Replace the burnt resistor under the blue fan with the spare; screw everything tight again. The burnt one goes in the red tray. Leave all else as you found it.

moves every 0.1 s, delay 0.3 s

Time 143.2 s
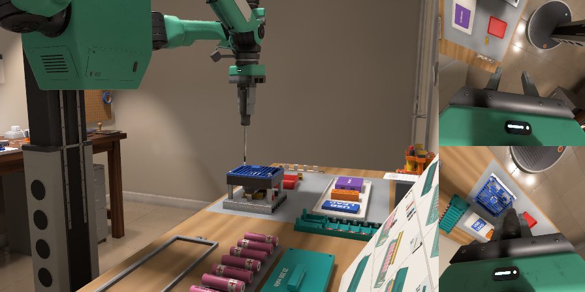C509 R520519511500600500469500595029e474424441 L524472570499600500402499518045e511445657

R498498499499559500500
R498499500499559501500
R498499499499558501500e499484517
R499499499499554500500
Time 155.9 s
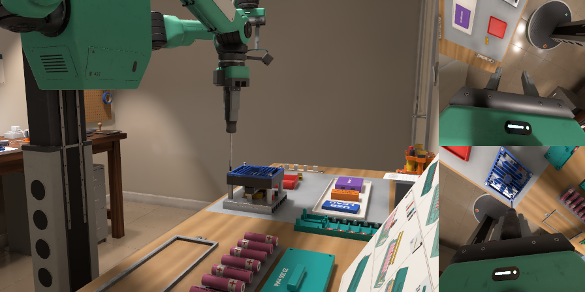C509 R508522487498600499535500406029e463434414 L524472570499600500402499518045e511445657

R500493499500524498500
R498496500500546499500e500492503
R498498500500557500500e501490505
R498499500499558500500
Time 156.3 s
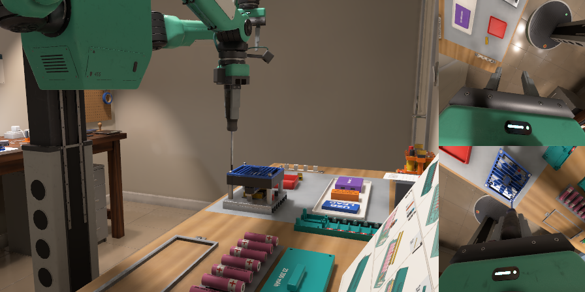C509 R509520487500600500520500402029e462433414 L524472570499600500402499518045e511445657

R499499500499559500500
R499499500500559500500
R498499499500559500500e501493504
R498499499500559500500
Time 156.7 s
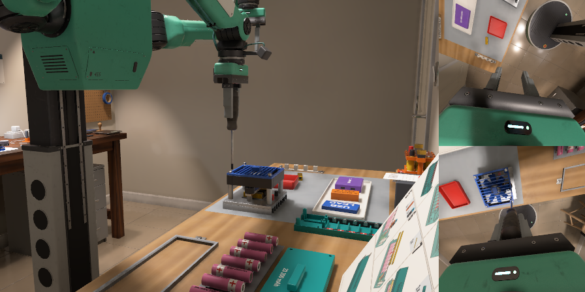C509 R509520487500600499448499415029e462430415 L524472570499600500402499518045e511445657

R499499500500559500500
R499500500500558500500e502492507
R499499499499558500500
R499498500499558500500e501488508
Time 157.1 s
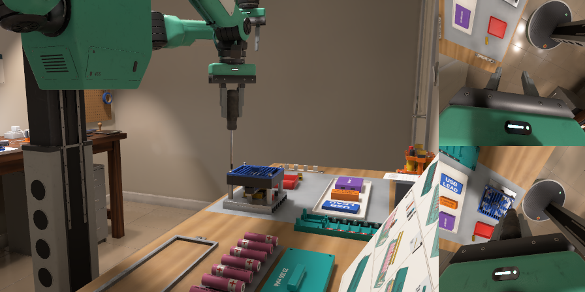C509 R509520487500600500401500487029e462426417 L524472570499600500402499518045e511445657

R498499500500559501500
R498499499500559500500
R498499498499558500500e502487511
R499499499499558500500
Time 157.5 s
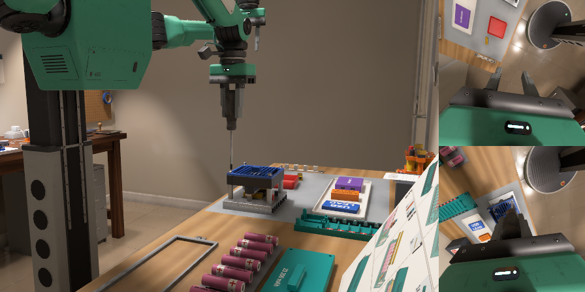C509 R509520488500600500435500576029e462421420 L524472570499600500402499518045e511445657

R499499500499558500500
R498499499499558500500e501486512
R498499499500559500500
R498499499500559500500
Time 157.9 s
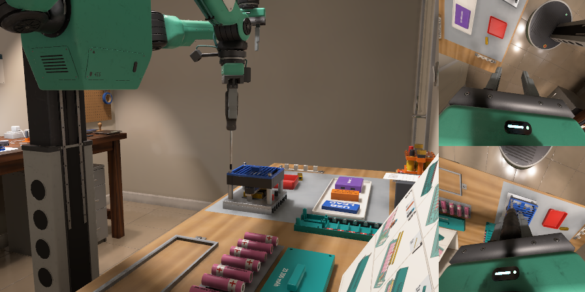C509 R509520487500600500507500600029e463416423 L524472570499600500402499518045e511445657

R498499499499558501500e502483519
R498498499499555501500
R499498500499534500500
hold
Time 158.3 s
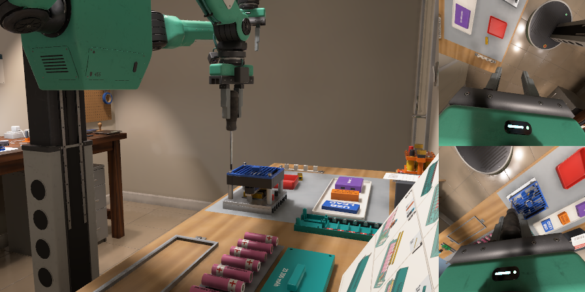C509 R509520487500600500588500548029e463407431 L524472570499600500402499518045e511445657

R498499499500502500500
hold
hold
R498500500
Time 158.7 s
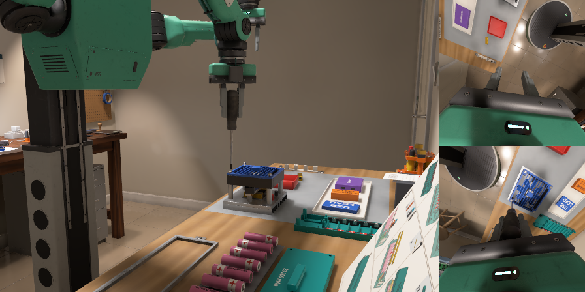C509 R509520487500600499598500520029e463404434 L524472570499600500402499518045e511445657

R497502500
R497503500
R498503500501496500500
R498503500501475500500
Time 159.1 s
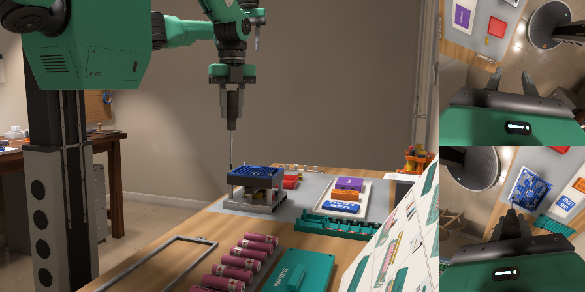C509 R509520487500600499598500520029e463404434 L524472570499600500402499518045e511445657

R499503500501453499500
R499502500501444500500
R499502499501442500500
R498502499502441500500e500520484
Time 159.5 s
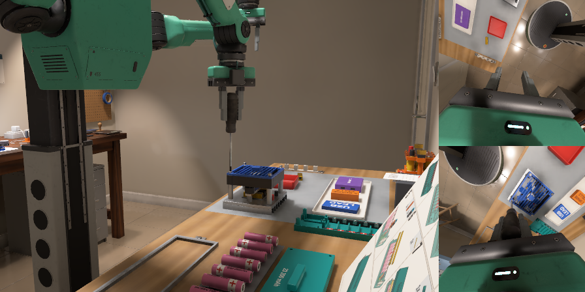C509 R509521487500600499590500544029e463406433 L524472570499600500402500518045e511445657

R498502499502441500500
R498502500501441500500
R498502500501441500500e501517490
R498502499501441500500
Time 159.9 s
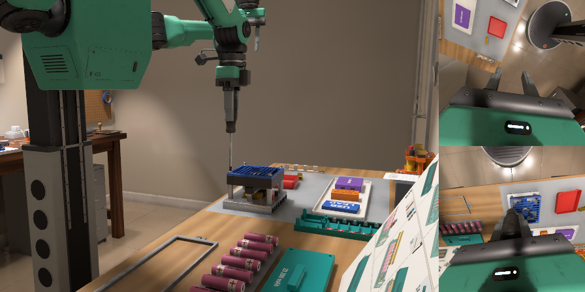C509 R509522487500600500513500599029e463415424 L524472570499600500402499518045e511445657

R498501499501441500500
R498501499501442500500e501515493
R498501499500441500500
R498501499500441500500
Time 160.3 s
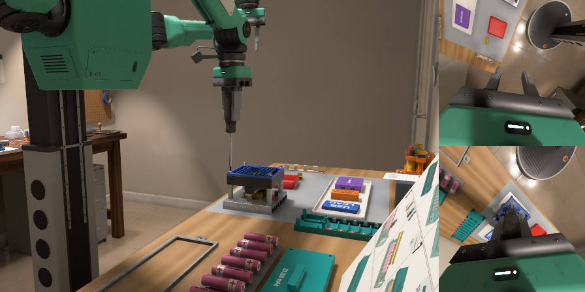C509 R509522488500600500440500580029e463420421 L524472570499600500402500518045e511445657

R498501498501441500500e500512495
R498501498501441499500
R498501498500441499500
R499501498500441499500e502510499
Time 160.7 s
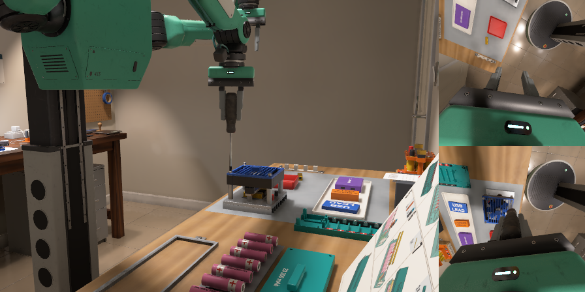C509 R509522488499600500400499504029e463425418 L524472570499600500402499518045e511445657

R499501498500441499500
R499501498500441499500
R500501498500441499500e501507499
R500501498501441499500
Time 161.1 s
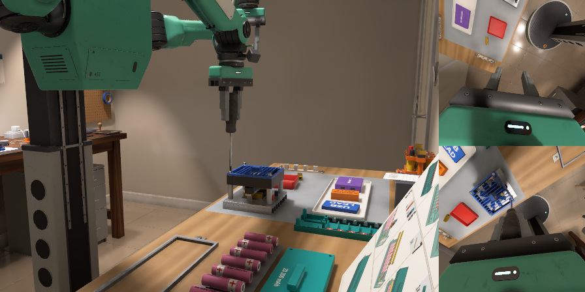C509 R508522488499600500443500418029e462430415 L524472570499600500402500518045e511445657

R500500499501445499500
R499497499500466498500
R499493499500492499500
R500492500500522499500e499492501
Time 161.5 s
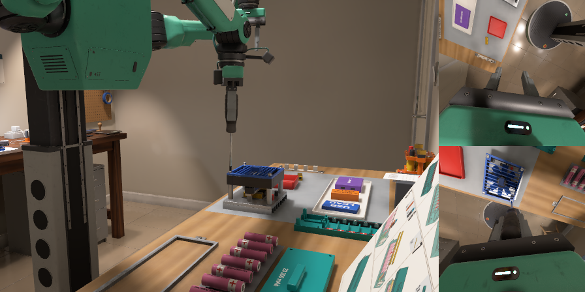C509 R508522487499600500525500403029e462433414 L524472570499600500402499518045e511445657

R498496500499546500500e501491504
R498499500499556500500e501491504
R499499500500558500500
R499499500500559500500
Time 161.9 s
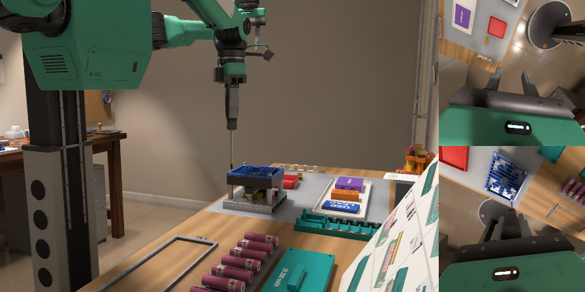C509 R509520487500600500510500401029e462432414 L524472570499600500402499518045e511445657

R498499499499558500500e501493504
R498499499499559500500
R499499500500559500500e501490506
R499499500500558500500
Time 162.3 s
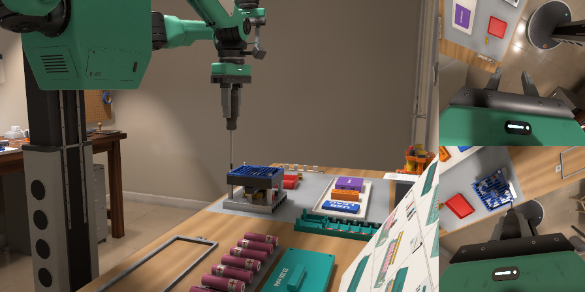C509 R509520487500600500423500436029e462427416 L524472570499600500402499518045e511445657

R499498500499559500500
R498499499499559500500
R498499499500559500500e501489508
R499499499500558500500
